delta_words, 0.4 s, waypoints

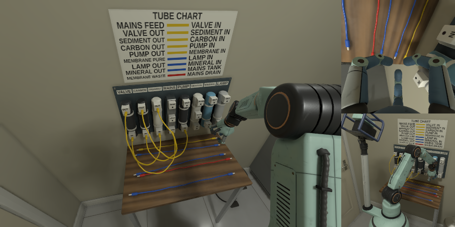R 283 562 541, -10 95 29, 4 -29 96, 26, tips 0 -21 133, 18 10 133, -18 11 132. Base. Head -8 36. Camera 1547, 0 59 81, 100 0 0

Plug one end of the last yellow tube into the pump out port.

R right 30 down 90 away 43 cw 28 tipleft 9 close 1i501500500m500500500 B500500500 E500500
